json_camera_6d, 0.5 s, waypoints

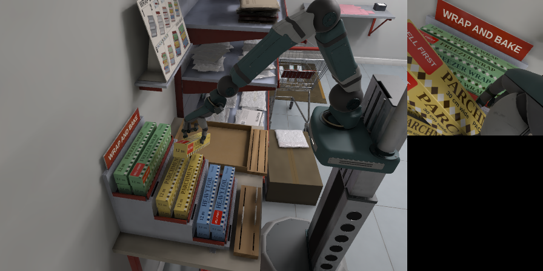R -35 15 1045, -3 93 36, -96 -13 26, 26, tips 14 18 124, 15 75 125, 6 45 63. Base. Camera 1845, -1 -78 -62
{"arm": {"position": [-0.035, 0.015, 1.045], "rotation": [-0.285, 0.337, -0.897, -0.958, -0.131, 0.255], "gripper": 0.026, "thumb": [0.014, 0.018, 0.124], "index": [0.015, 0.075, 0.125], "middle": [0.006, 0.045, 0.063]}, "base": [0.000, 0.000, 0.000]}

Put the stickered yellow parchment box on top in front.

{"arm": {"position": [-0.045, 0.089, 1.063], "rotation": [-0.179, 0.372, -0.911, -0.983, -0.111, 0.148], "gripper": 0.011, "thumb": [0.016, 0.030, 0.122], "index": [0.016, 0.062, 0.123], "middle": [0.006, 0.045, 0.063]}, "base": [0.000, 0.000, 0.000]}
